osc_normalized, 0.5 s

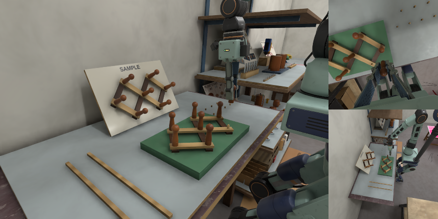R 289 49 881, -10 -1 -100, 1 -100 1, 19. Base. Camera 25 705 1073, 63 -69 -36, -74 -67 0

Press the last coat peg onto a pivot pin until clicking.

[-0.147, 0.367, -0.253, 0.000, 0.000, 0.000, 1.00, 0.000, 0.000, 0.000]
